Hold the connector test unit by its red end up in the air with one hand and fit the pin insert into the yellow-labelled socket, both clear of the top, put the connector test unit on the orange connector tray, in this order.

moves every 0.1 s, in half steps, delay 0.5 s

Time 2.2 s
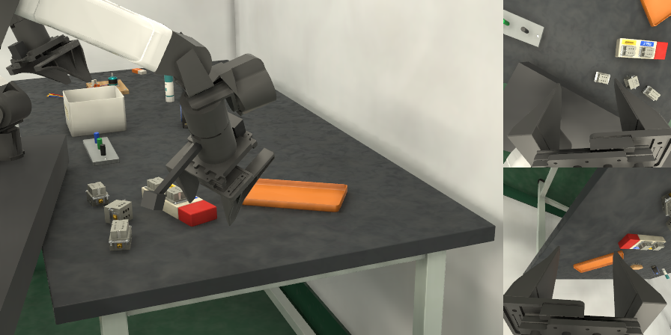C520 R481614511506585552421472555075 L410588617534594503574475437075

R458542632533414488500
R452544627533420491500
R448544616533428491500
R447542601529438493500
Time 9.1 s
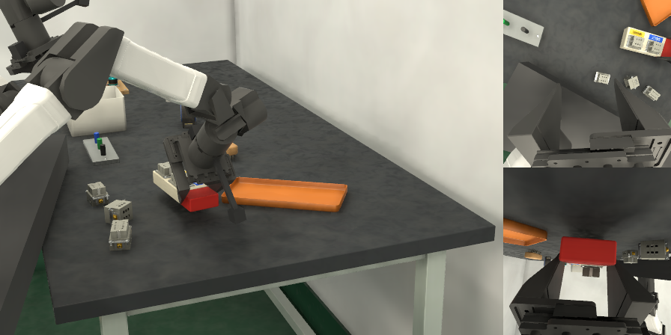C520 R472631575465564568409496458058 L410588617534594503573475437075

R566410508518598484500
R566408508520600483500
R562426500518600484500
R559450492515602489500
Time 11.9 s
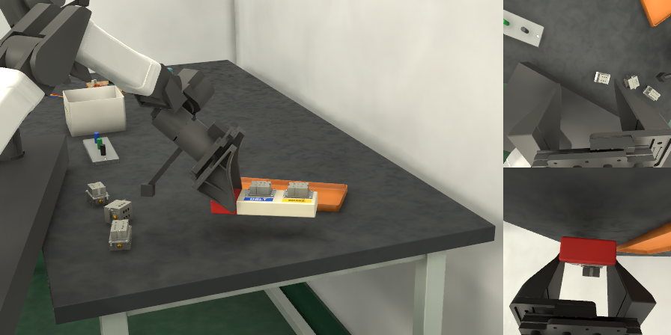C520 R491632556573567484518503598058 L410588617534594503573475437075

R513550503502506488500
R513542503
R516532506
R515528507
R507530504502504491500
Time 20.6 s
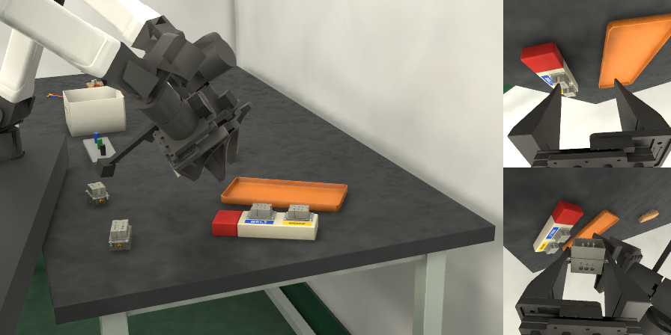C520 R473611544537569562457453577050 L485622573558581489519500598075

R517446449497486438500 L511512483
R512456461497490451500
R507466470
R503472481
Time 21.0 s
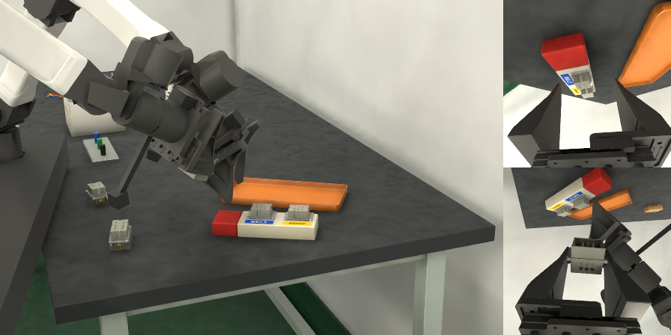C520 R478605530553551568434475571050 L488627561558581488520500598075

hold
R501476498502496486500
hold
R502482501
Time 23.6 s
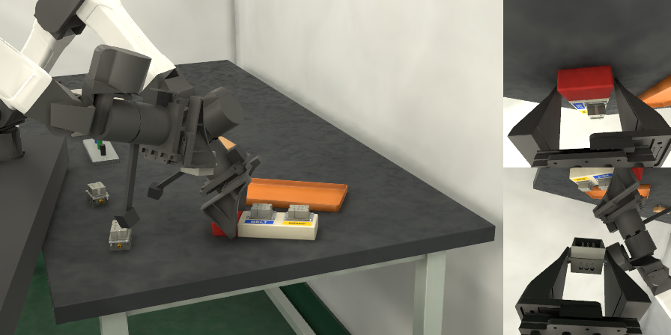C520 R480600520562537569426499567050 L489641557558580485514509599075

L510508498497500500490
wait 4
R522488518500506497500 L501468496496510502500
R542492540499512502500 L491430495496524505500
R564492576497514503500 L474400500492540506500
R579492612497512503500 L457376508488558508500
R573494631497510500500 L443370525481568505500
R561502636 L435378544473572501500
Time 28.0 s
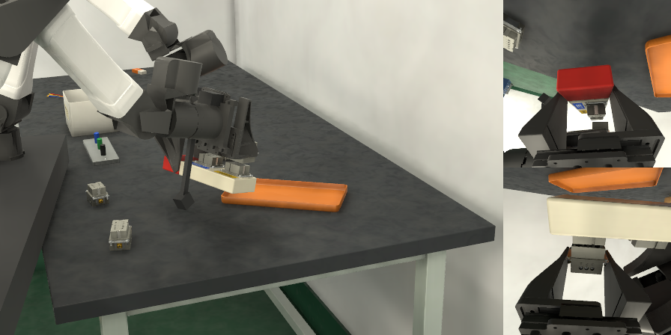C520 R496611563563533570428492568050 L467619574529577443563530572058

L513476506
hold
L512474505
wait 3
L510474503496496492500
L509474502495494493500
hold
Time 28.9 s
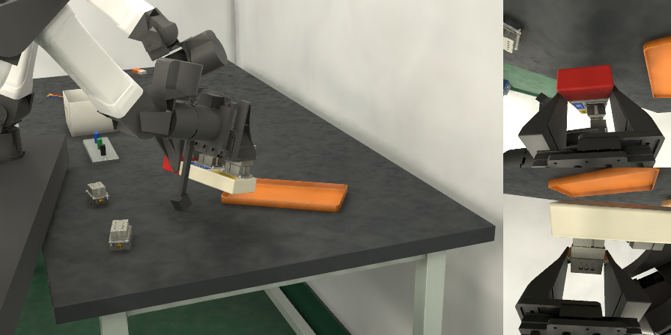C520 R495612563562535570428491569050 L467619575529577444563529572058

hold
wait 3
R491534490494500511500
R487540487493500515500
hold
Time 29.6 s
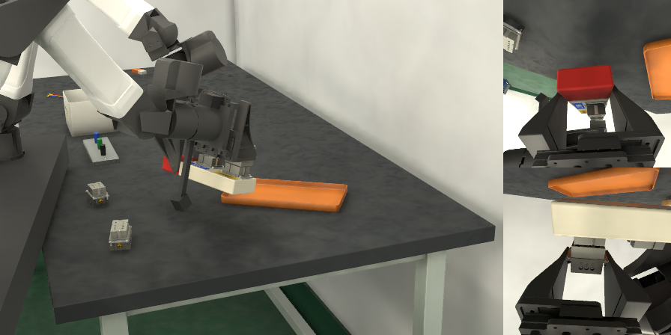C520 R495612563562535570428491569050 L466619575529577444562530573058

R491534490495500512500
hold
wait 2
R488534490492498509500 L528460492491500482500
R479540491490496509500 L538450482486504476500
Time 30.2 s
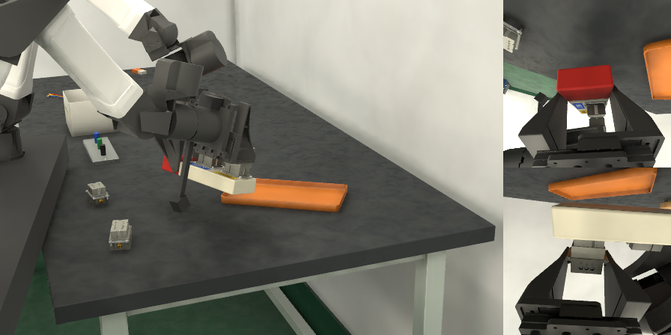C520 R495613562562536570428491569050 L466619575529577444561530573058

R468554492486492514500 L547438474484510469500
R458568488483490520500 L554426469481512463500
R465576476481496520500 L557420469477506465500
R474586463476504522500 L560414469474500468500
R456608456470502530500 L576404475479504456500
R439628452467496537500 L592398480484508445500
R442616460470496533500 L584398474481510448500
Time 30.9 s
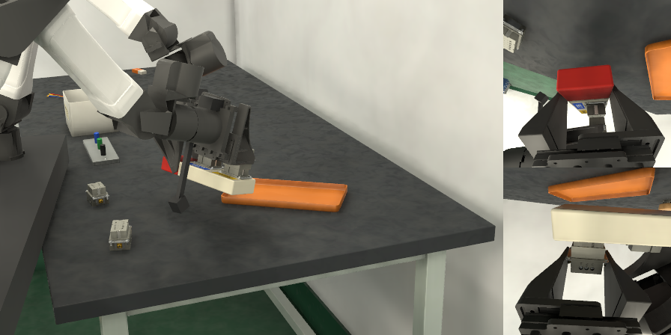C520 R494614563561537570427491568050 L466619575528577443562531572058

R452600468477496528500 L574400468476510454500
R447606467474496531500 L581398474480508449500
R443608466473494532500 L591402485489508444500
R461576478482494522500 L574420486490506455500
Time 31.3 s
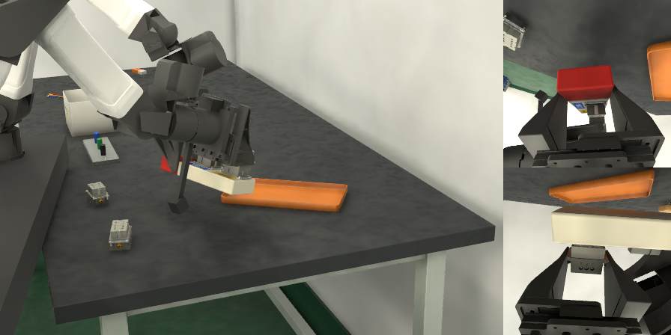C520 R494615562561539569428491568050 L466619574528576442561532572058

R482536493492496509500 L551442485489504470500
R496500505501496498500 L530460489491502482500
R508472512508496491500 L516474490493502489500
R510468513509496489500 L514478493495502491500
R508470515 L515480497498502490500
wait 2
R507472514508496491525
hold
R507474514
hold
R502478507504496493500
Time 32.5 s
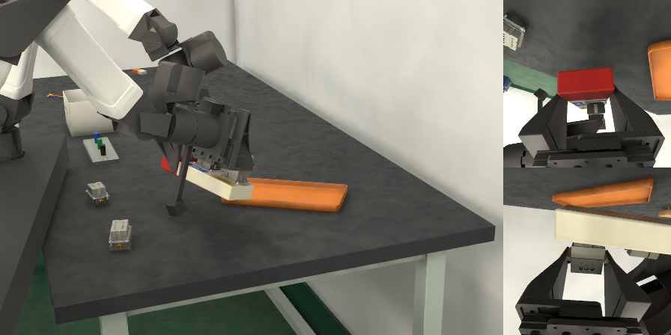C520 R493616561561540568428491569050 L466619574528576442561532572058

R493470486499496486500
R481458466491496477500
R471450450483492465500
R471442444473488451500
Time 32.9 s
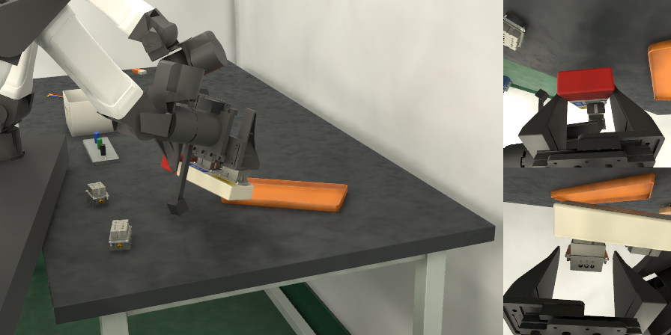C520 R494615562561538569428491569075 L466619574528576442561532572058

R479446454464480437500
R481464466455476429500
R484486476446470424500
R486500483440470422500
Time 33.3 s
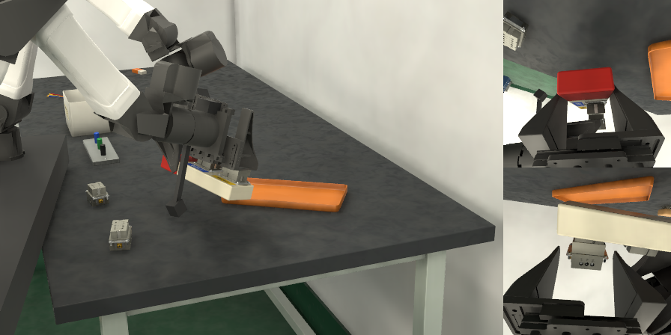C520 R492615559561539569427495568075 L466619574528576442561532572058

R492504488440468419500
R498500493440466416500
R503502497440466416500
R502510501441466417500
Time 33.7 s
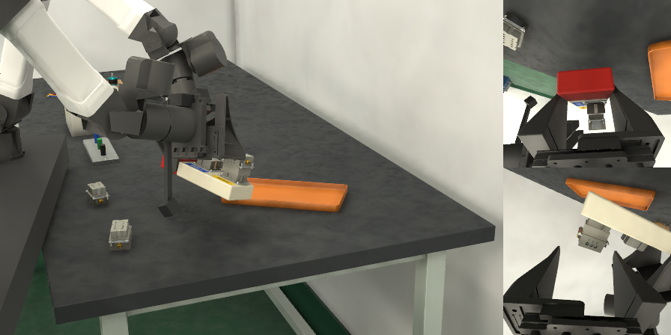C520 R487610552564535568423522561075 L466619574528576442561532572058

R497518500442468423500
R493520502445468428500
R492516504452470436500
R495512506461474444500
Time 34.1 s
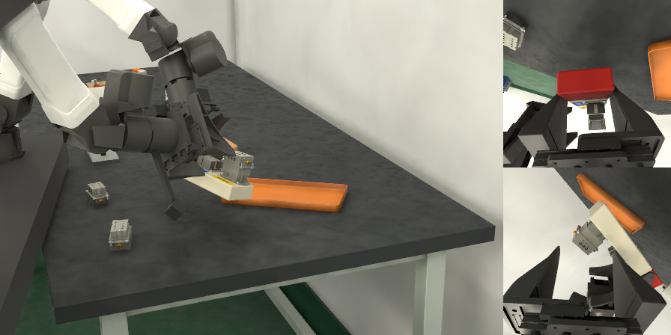C520 R484612551564533569429560537075 L466619574528576442561532572058

R498510509467478455500
R500512510475482464500
R500516513481486476500
R503522515483490486500
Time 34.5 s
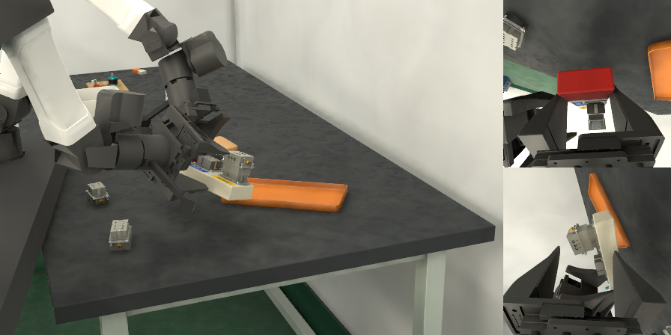C520 R483616551563532570448585508075 L466619574528576442561532572058

R508526522
R514524527493494496500
R512518526
R506514518496496499500
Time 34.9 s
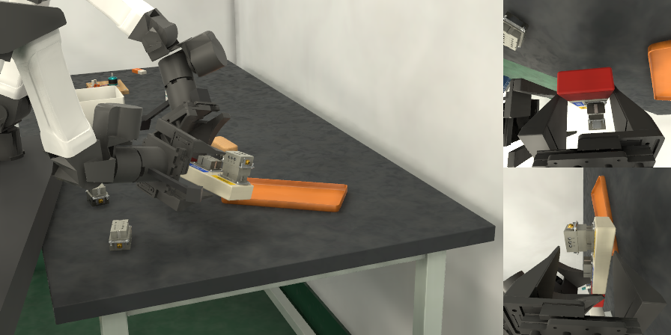C520 R484618552563531571465593491075 L466619574528576442561532572058

hold
R498514509
R499514507
R507512504497502503500
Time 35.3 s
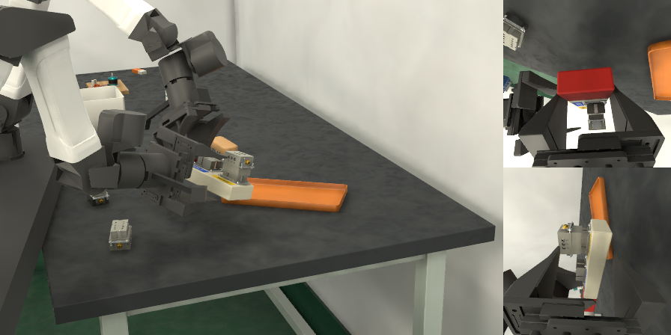C520 R485620553563532571469594485075 L466619574528576442561532572058

R514508499499506504500
R521504497500508503500
R524502496500508503500
R519506495
R517512496499506504500
R517514498
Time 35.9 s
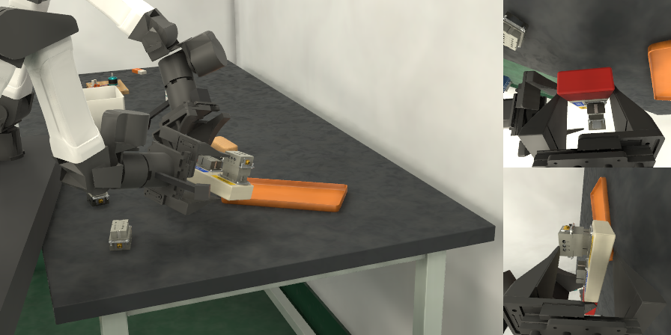C520 R486620554563531571470594485075 L466619574528576442561532572058

R522516505
R526516509
R527516512
R522514508
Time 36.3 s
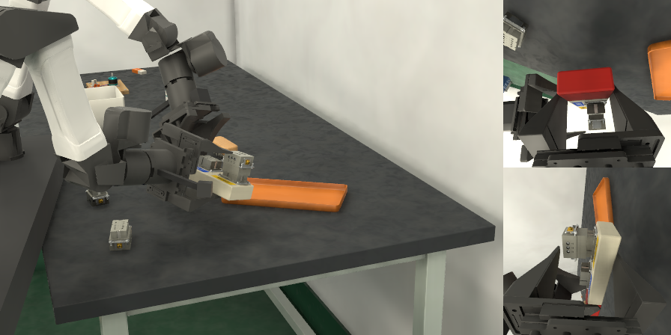C520 R488619554564530571470594486075 L466619574528576442561532572058

R517512504
L515478494
hold
R513510497
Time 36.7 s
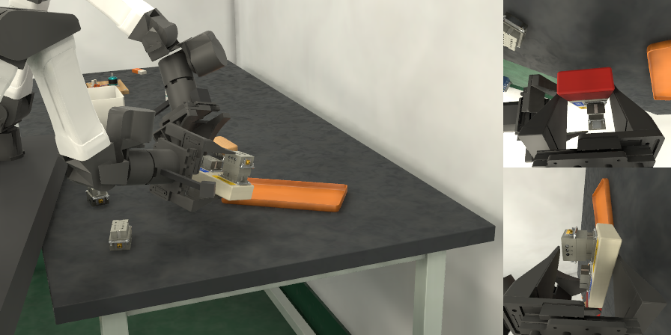C520 R489619555564531570469594487075 L466619574528577442561532572058

R516516506500502503500
R521520515499500504500
R528518523500500503500
R531514526502500501500
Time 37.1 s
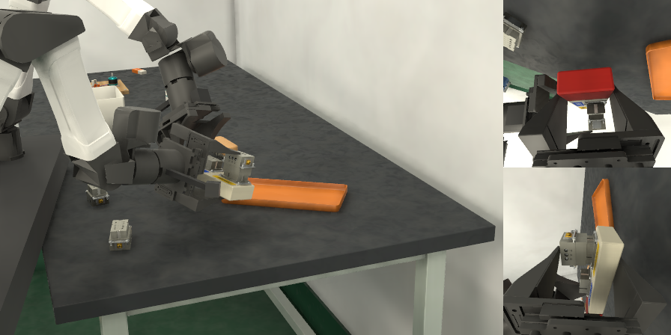C520 R491620557564531570469594487075 L466619574528577443561532573058

R525512520503500500500
R515510513503500500460
R508512506503500500460
R502510504503500497460
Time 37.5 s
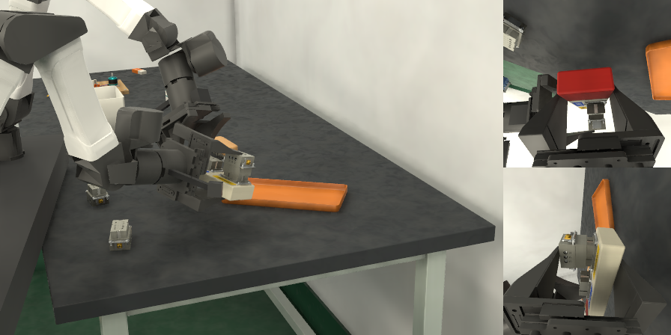C520 R492621558564531570469594487075 L466619574528577443561531573058

R499512504501500498460
R497516503500500497460
R497516500498500499460
hold
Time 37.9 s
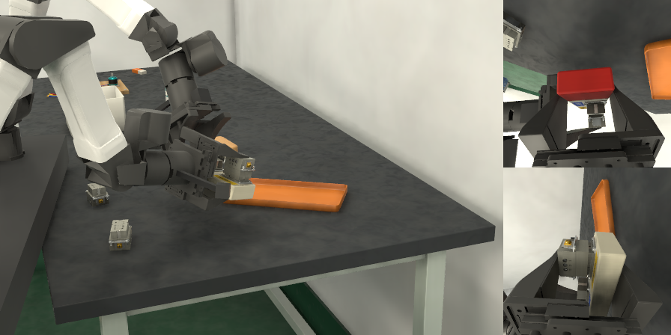C520 R494622560564531570468594487065 L466619574529577443561531573058

R498518499
R498518499498500499511
hold
hold
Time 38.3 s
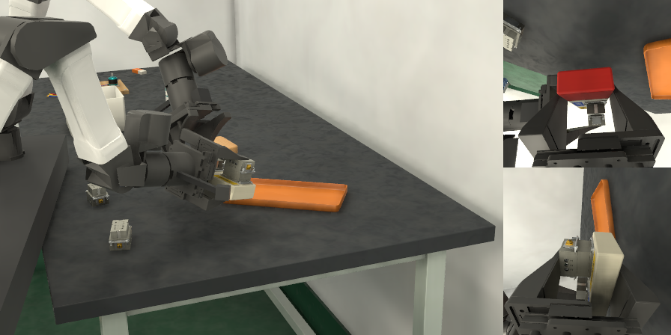C520 R494623561564531570468594488064 L466619575529577443561531573058

hold
hold
hold
R486476483504500495500
R473444464509498492500
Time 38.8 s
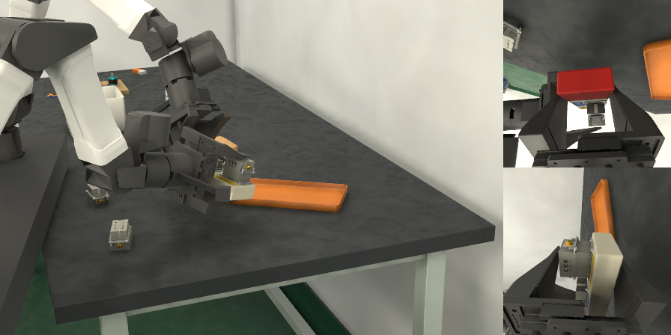C520 R494623561564531570469594488075 L466619575529577443561531573058

R453434440508498491500 L516476490
R444424430506496492500 L520476491495502488500
R445426428506496492500 L532476496496498483500
R448440428501496496500 L546478501498492480500
R456456427498498499500 L574482514502482476500
R466464435498500499500 L603490529507472472500
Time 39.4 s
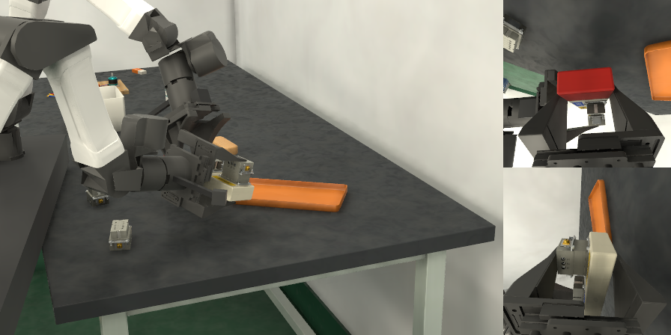C520 R491624558564531570468594487075 L465619575528577443561531573058

R477474455 L632498547510462469500
L655504564512454466500
L666502576512450463500
R495502493496498502500 L666496578512450463500
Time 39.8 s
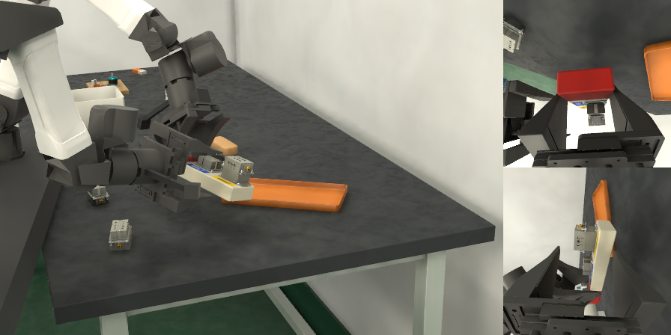C520 R483616546564530571469594488075 L466619575529577444561531573058

R495502493 L655488574511452462500
L641482565509458464500
L622478557507464467500
L607478550504468470500
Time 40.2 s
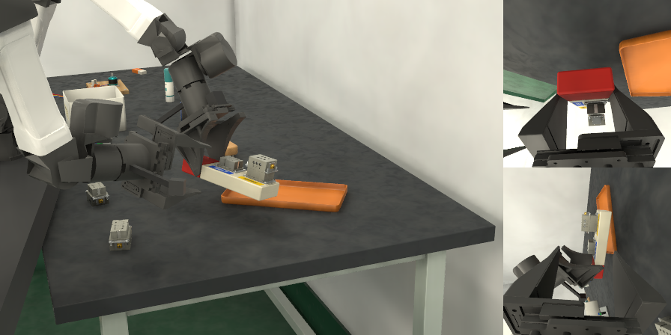C520 R479611540565529570470595489075 L477623581541579454551523583058

L592476540503474471500
L578474534
L566472524501486477500
hold
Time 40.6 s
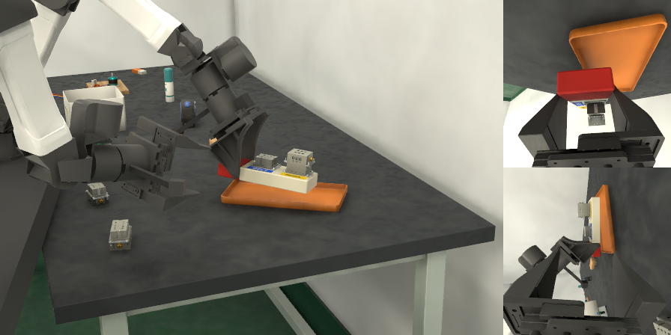C520 R479612540564530570469594488075 L492627590554577467536514592058

hold
hold
L537490505495498481500
L526514506494498482500
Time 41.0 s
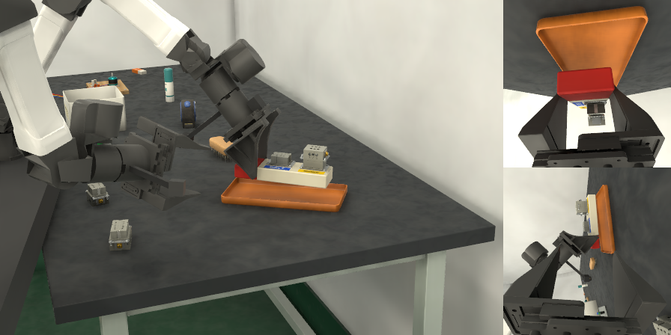C520 R479612540564530570469594488075 L499629596561576477525509596058

L521526509494498482500
L514538509493498484500
L515538507494498485500
L526528503
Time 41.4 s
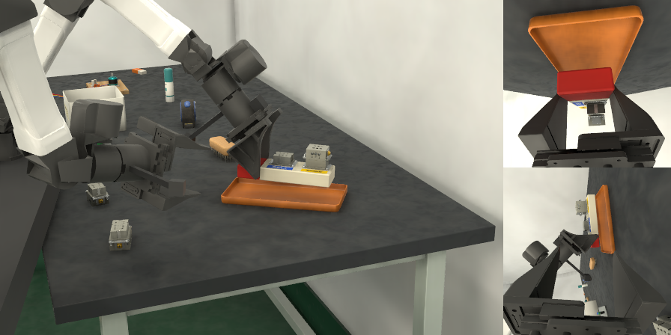C520 R479612540564530570469594488075 L500629597562575478524508597058

L534516500
L538508501
L522518502496498489500
L503526505497498497500
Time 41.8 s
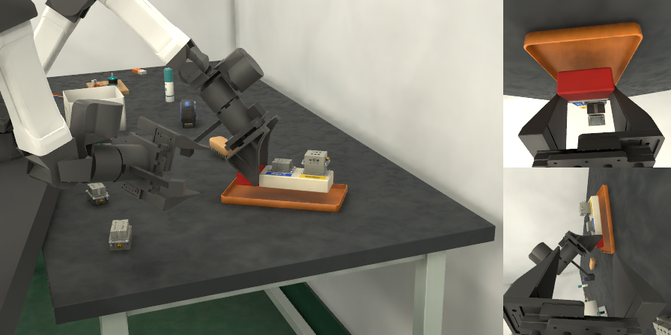C520 R479612540564530570469594488075 L499634598563575478523509597058

L496526505497498500500
L496526505
hold
hold
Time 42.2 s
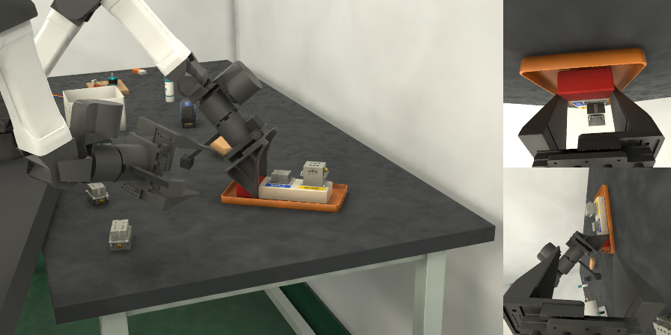C520 R479612540564530570469594488075 L499639598564573478523508597058

L496526505497498503517
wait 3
L486510507
L472480508500500510500
L461446509501500511500
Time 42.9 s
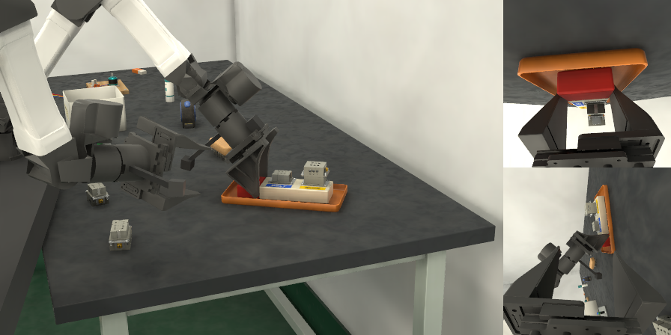C520 R479612540564530570469594488075 L500640598565573478523508597060

L454412511502502510500
L451384512502502504500
L451374512
L444390511501500498500
L429420511500500503500
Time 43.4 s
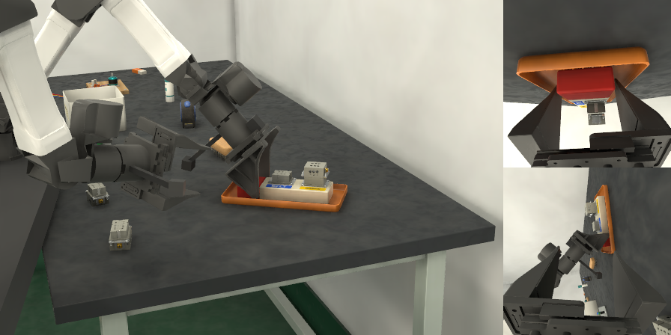C520 R479612540564530570469594488075 L500639598565572478523508597075

L423448509
L427464510499500507500
L443474510501500506500
hold
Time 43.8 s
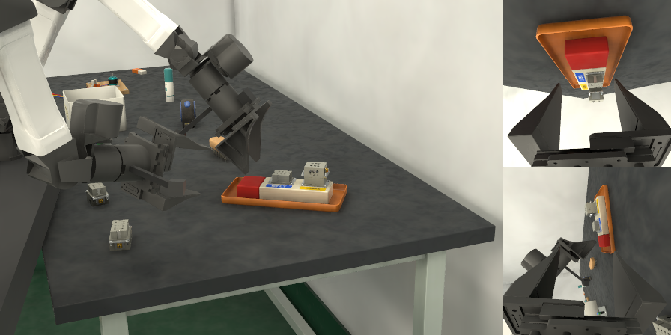C520 R479612540564530570469594488075 L495623599566572478524508597075

L476488506
hold
L485498506
hold
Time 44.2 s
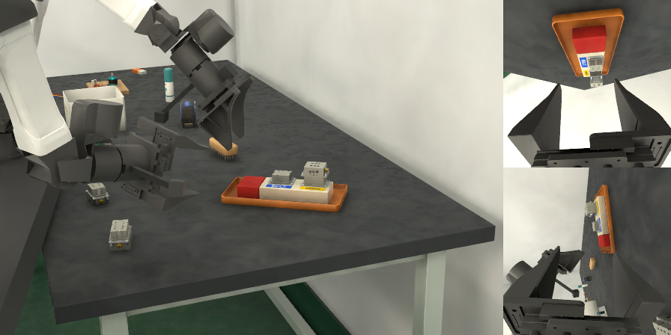C520 R479612540564530570469594488075 L487614599566572478524508597075

hold
hold
hold
hold
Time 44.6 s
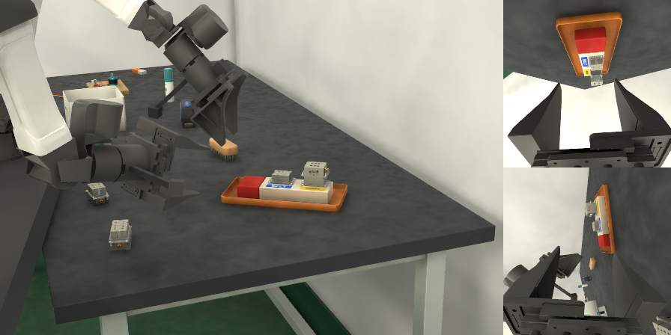C520 R479612540564530570469594488075 L485612599566572478524508597075

hold
hold
hold
hold
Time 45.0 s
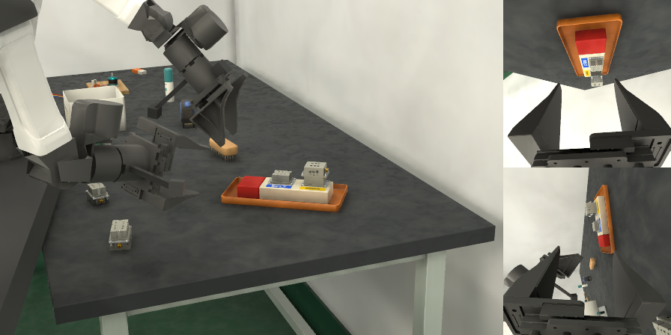C520 R479612540564530570469594488075 L485612600565573478524508597075

hold
hold
hold
hold
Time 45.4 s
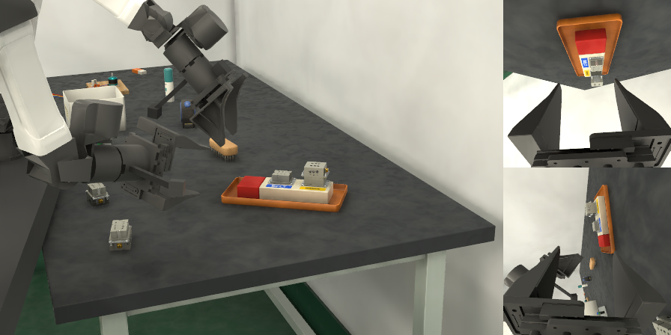C520 R479612540564530570469594488075 L485612600565573478524508597075

done
